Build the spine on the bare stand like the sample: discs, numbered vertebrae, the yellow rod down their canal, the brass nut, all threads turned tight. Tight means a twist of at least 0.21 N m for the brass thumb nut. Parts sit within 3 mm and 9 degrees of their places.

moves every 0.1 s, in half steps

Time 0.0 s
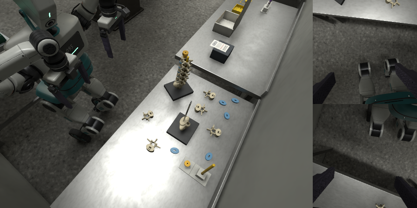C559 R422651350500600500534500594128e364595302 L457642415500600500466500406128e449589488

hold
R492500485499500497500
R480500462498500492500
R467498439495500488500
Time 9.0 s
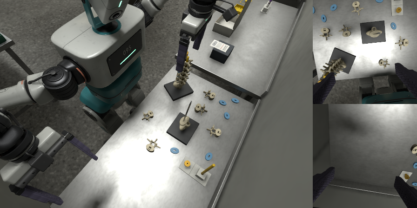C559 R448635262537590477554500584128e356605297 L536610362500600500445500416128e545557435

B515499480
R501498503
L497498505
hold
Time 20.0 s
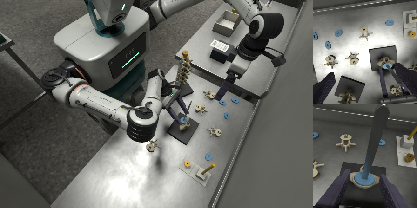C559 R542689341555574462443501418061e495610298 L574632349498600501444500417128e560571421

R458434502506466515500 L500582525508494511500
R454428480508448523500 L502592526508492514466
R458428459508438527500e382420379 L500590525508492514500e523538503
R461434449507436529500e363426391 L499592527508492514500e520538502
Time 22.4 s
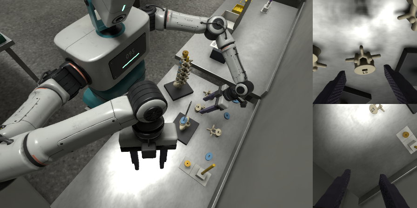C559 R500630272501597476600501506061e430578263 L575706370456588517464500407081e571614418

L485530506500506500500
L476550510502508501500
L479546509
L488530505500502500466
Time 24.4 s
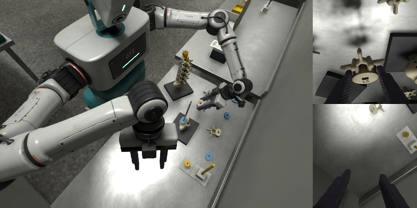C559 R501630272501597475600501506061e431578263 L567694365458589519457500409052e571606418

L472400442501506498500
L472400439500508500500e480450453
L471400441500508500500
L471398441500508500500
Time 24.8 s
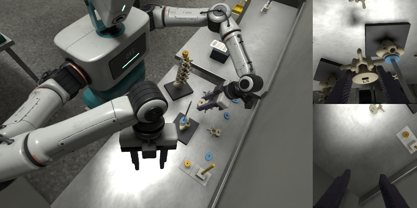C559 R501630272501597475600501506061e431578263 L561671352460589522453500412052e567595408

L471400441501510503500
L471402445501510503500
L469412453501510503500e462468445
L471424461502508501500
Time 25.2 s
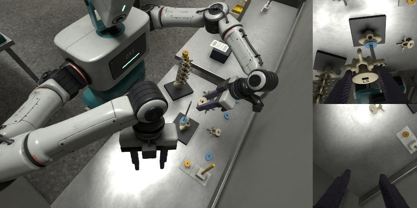C559 R501630272501597475600501506061e431578263 L554650340461588525446500416052e559588395

L477440471500506500500
L482456479500506500500
L490478490
hold
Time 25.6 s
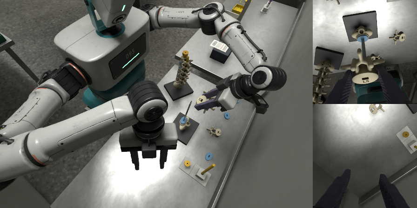C559 R501630272501597475600501506061e431578263 L550640335462588527442501418052e554585389

L500500500
hold
L496500503
L481504515500504500500
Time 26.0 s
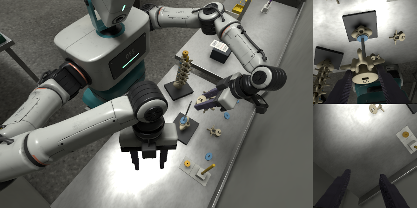C559 R501630272501597475600501506061e431578263 L549640335462588527442500418052e554585389

L465506527499508502500
L466506525499506502500e512484532
L477504517
L489506508
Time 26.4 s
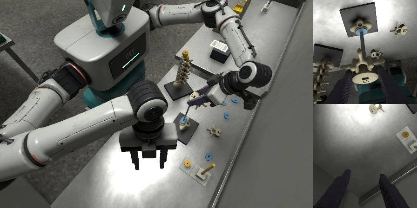C559 R501630272501597476600501506061e431578263 L543641340463588528439500420052e557582396

L496512503
L500516500
L500520500
L500526500
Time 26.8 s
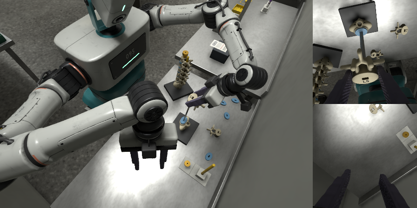C559 R501630272501597476600501506061e431578263 L542644341462588528439500420052e558584396

L501530498
L501532498
L500540500
L502566501e508524498
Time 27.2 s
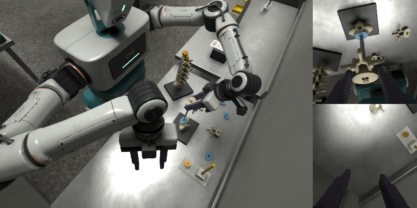C559 R501630272501597475600501506061e431578263 L542652341462588528439500420052e559588396

L500594500e510536494
L500606500e511548492
L500606500e508552489
L501604498e504550489
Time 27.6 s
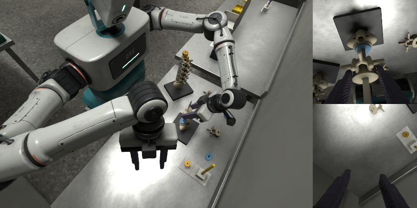C559 R501630272501597475600501506061e431578263 L542674341462588529439500420052e561597394

L501598498
L500566500
L500532500
hold
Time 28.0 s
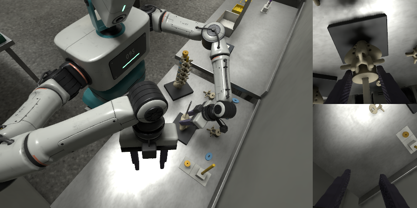C559 R501630272501597476600501506061e431578263 L542690341462588529439500420052e561606392

hold
hold
L500500500500500500516
hold
hold
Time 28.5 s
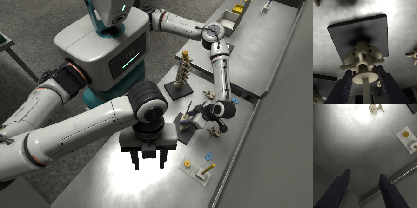C559 R501630272501597475600501506061e431578263 L542690341462588528439500420052e561606392

hold
hold
hold
L503496499
L511476492
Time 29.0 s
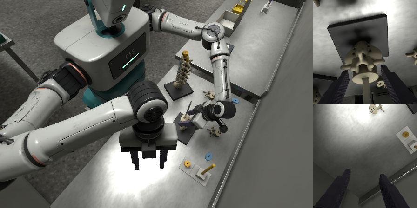C559 R501630272501597475600501506061e431578263 L543689341462588529439500420068e561606392

L522454485498502499500
L538438484495508493500
L559436491491514488491
L585458512483524482500e510454533
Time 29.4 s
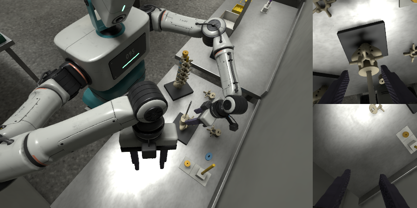C559 R501630272501597476600501506061e431578263 L549679338467590527436500423068e560600392

L606488535477532476500e524458565
L614508546471534473500e533472591
L610518549470534475500e533488602
L606522548469534478500e529500609
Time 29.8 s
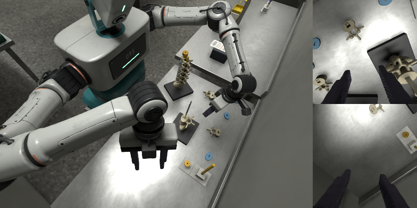C559 R501630272501597476600501506061e431578263 L575677347491599512418500443059e567593410

L604526547468534480500e522508614
L602534547467534482500e516522609
L595544543465534485500e509538609
L584560539464534487500
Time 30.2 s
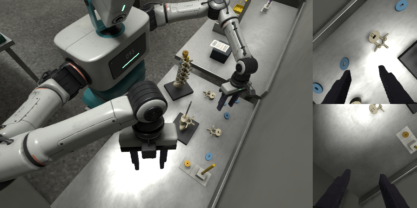C559 R501630272501597476600500506061e431578263 L598685357504599485406499467059e571598435

L571570532465534490500
L554572522468530492500
L540568515472524494500
L529556509477520497500
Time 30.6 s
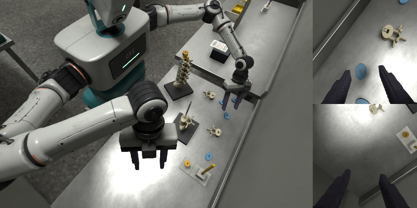C559 R501630272501597476600500506061e431578263 L609699362504593463401499487059e570613448

L521542507483516498500
L511522504490508497500
hold
hold
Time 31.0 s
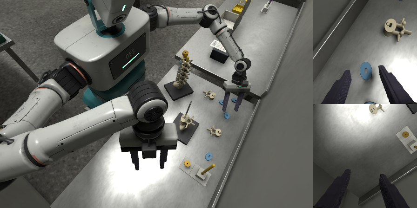C559 R501630272501597475600501506061e431578263 L613706363502588453400500497059e570619450

hold
hold
L501510498500506500500
L501520494500512500500
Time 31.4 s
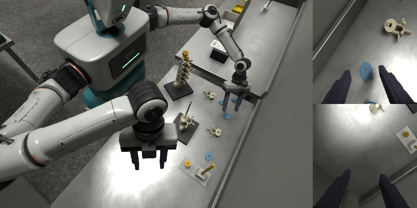C559 R501630272501597475600501506061e431578263 L614707363501588453400500498059e570620449

L499536486500512500500e505518471
L499544481500508500500
L499538486
L499524490500500500466
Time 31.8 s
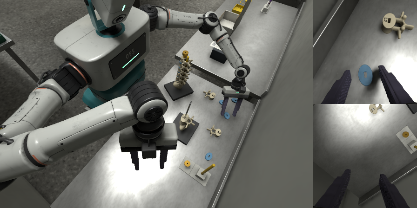C559 R501630272501597475600501506061e431578263 L613715360497588453400500505059e570624443

L501512494
L502504496
hold
hold
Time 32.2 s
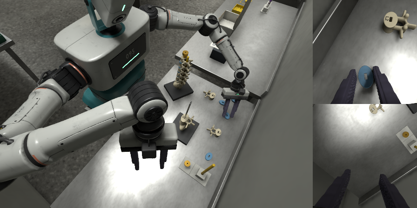C559 R501630272501597475600501506061e431578263 L613717359498588453400500505036e570625442

hold
hold
L500500500500500500494
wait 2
L500474500
L496444498500502500500
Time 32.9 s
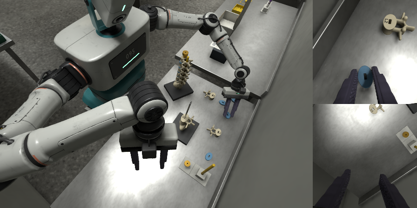C559 R501630272501597476600501506061e431578263 L613715359498588453400500505030e570624443

L479420493500508500500e502454522
L457410488500514500500e501446523
L439404483502518501500
L430404478501518503500
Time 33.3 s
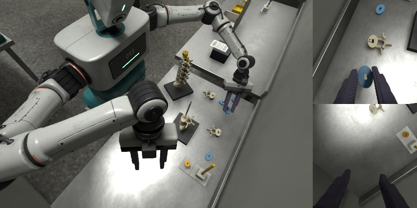C559 R501630272501597475600501506061e431578263 L603693355493588454401501515030e570613448

L425408475499518502500
L423408474499518502500
L423408474502520501500e496460503
L422408476502520501500e498456492
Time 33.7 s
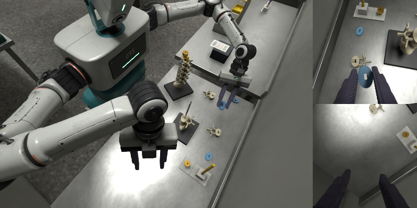C559 R501630272501597475600501506061e431578263 L586672350487588455404501529030e570605451

L422410476499518502500e497462494
L423410474499518502500e497464489
L421410473499518502500e497460480
L419412474502518501500
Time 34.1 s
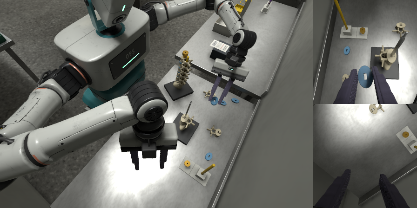C559 R501630272501597475600501506061e431578263 L568652345481588457409500541030e569596448

L412422473502518501500
L409434471499518502500
L412460470499516502500
L417484473499514502500e498478467
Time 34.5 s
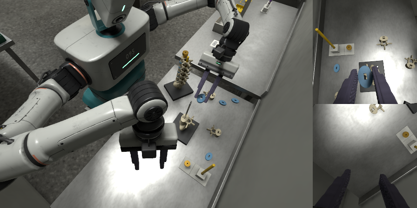C559 R501630272501597475600501506061e431578263 L549640338476589460415500553030e568589441

L432500479499512502500
L450504484500508500500
L473504490
hold
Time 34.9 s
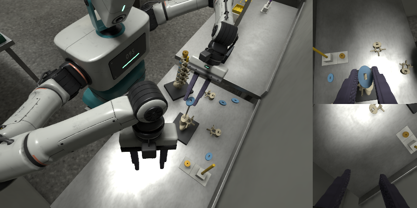C559 R501630272501597475600501506061e431578263 L539640335474589462418500557030e568586436

L500500500499502502500
hold
hold
L509504512500498500500
